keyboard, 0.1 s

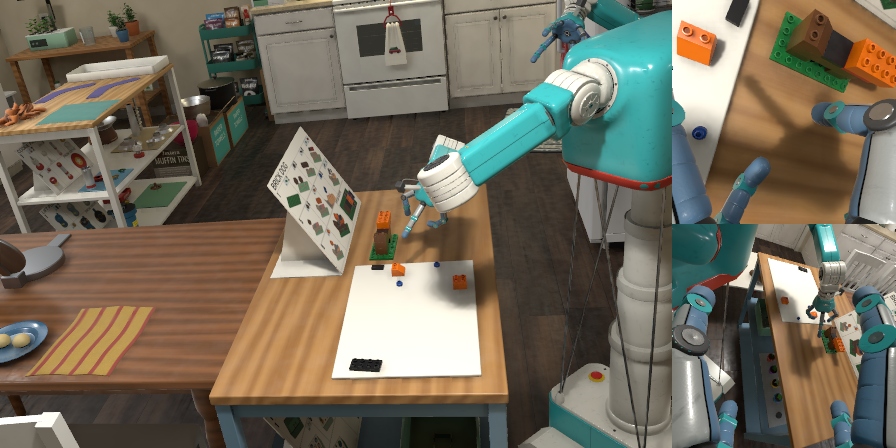R 515 494 1808, -49 48 -73, -71 27 66, 126, tips 0 -73 123, 72 0 123, 0 72 123, -72 0 123. L 103 809 1574, -35 91 23, -78 -41 47, 47, tips 0 36 117, 96 0 108, 0 -25 111, -96 0 109. Base. Camera 912, -6 45 89, 99 14 0

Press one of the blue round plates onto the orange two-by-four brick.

L> d7 s8 k3 e2 l2 x13 thumb 0 -2 0 middle 0 3 0
